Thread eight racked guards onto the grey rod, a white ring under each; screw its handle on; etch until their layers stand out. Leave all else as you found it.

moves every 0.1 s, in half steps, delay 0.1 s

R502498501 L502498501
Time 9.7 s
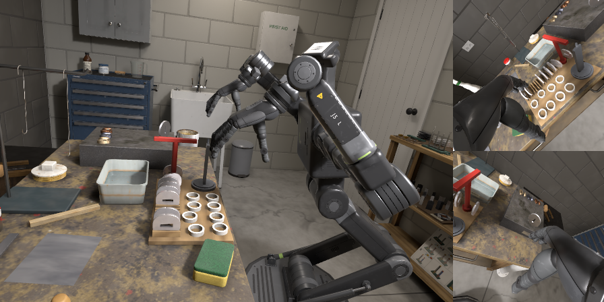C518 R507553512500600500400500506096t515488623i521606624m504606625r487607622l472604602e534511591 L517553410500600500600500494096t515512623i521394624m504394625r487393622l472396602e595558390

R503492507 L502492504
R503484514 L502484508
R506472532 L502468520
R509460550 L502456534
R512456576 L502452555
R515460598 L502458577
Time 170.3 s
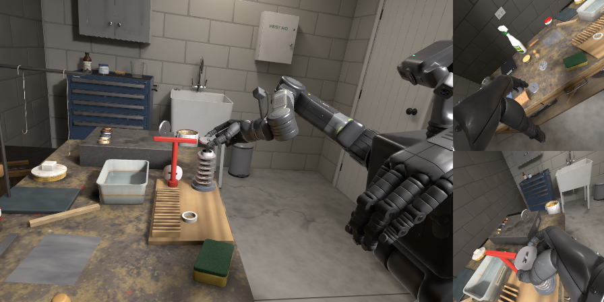C518 R497561457415551484481500598036t514511624i515580625m507545562r490543556l478541551e561525512 L560543326500600500599500516096t515512623i521394624m504394625r487393622l472396602e630529276

Re500500498
hold
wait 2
R502498502
R500500502500502500500
R500504502
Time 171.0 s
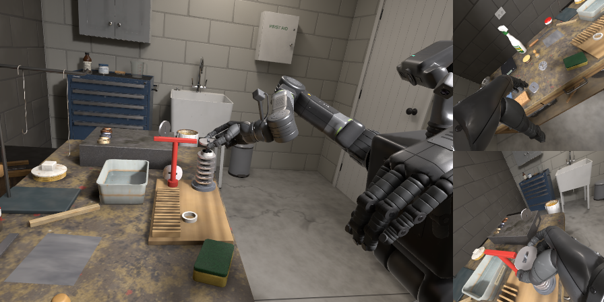C518 R497562457415551484481499598036t514511624i515580625m507545562r490543556l478541551e561525512 L560543326500600500599500516096t515512623i521394624m504394625r487393622l472396602e630529276

R500504502
R502504502
R504502499
R504502499
R504502499
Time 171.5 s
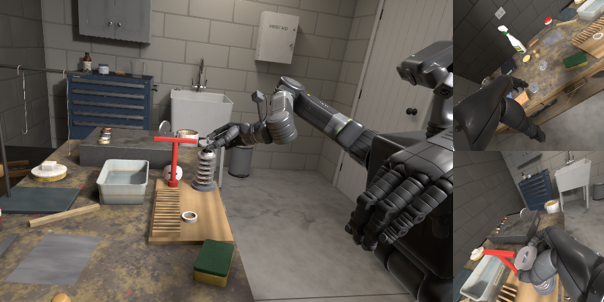C518 R497563457415551485482499598036t514511624i515580625m507545562r490543556l478541551e560526512 L560543326500600500599500516096t515512623i521394624m504394625r487393622l472396602e630529276

R502502500
R502504502
hold
hold
hold
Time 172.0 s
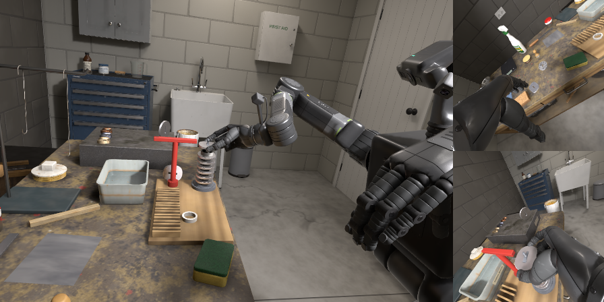C518 R497564457415551485482499598036t514511624i515581625m507545562r490543556l478541551e560526512 L560543326500600500599500516096t515512623i521394624m504394625r487393622l472396602e630529276

R502504502
R502510502
R502516502
R502514500
hold
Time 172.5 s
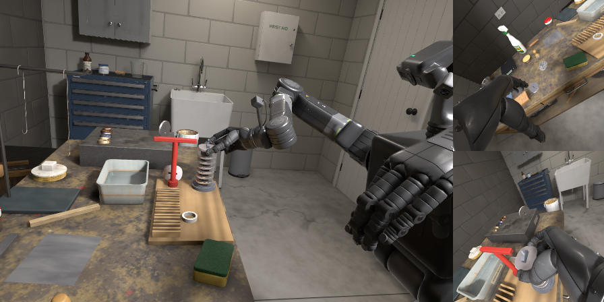C518 R497567457415551485482499598036t514511624i515581625m507545562r490543556l478541551e559527511 L560543326500600500599500516096t515512623i521394624m504394625r487393622l472396602e630529276

R502502502
hold
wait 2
Rt501514499i502487499
Rt500505500i500496500
Rt500499500i500501500
